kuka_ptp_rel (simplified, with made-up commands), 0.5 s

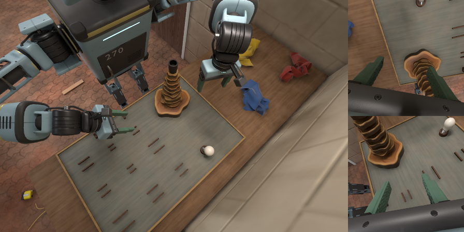R joints 127 70 -106 122 -60 49 -34, 423 -194 203, 17 68 -71, 97 -25 0, 62. L joints 141 17 -113 69 -56 91 21, 544 115 299, 0 0 -100, -43 -90 0, 85. Torso joints 474. Base. Camera 706 -228 794, -29 29 -91, 64 76 4

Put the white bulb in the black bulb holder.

R: PTP_REL {A1 -0.22, A2 -0.01, A3 -0.14, A4 0.00, A5 -0.06, A6 -0.14, A7 -0.09}
L: PTP_REL {A1 -4.35, A2 -4.09, A3 -8.76, A4 -9.84, A5 3.02, A6 -5.24, A7 46.47}
SET_torso({t1 1.0})
